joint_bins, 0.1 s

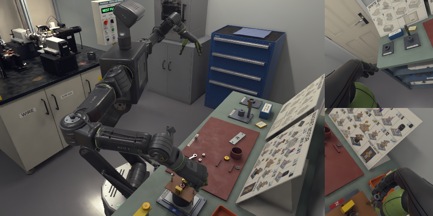R joints 110 101 -109 93 99 -55 -9, 397 -552 137, 1 12 -99, 100 1 1, 3, tips 15 36 124, 23 58 126, 6 52 124, -10 43 56, -22 41 51. L joints 84 83 -42 136 91 -98 52, 333 301 306, 0 0 -100, -100 0 0, 96, tips 15 12 123, 21 -106 124, 4 -106 125, -13 -107 122, -28 -104 102. Torso joints 435. Base. Camera 376 -1083 775, -13 84 -53, 99 15 -1

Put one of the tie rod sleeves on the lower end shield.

127 128 126 128 128 130 127 0 128 128 128 128 128 128 128 128 128 128 128 128 128 128 128 128 128 128 128 128 128 128 255 128 128 128 128 128 128 128 128 128 128 128 128 128 128 128 128 128 128 128
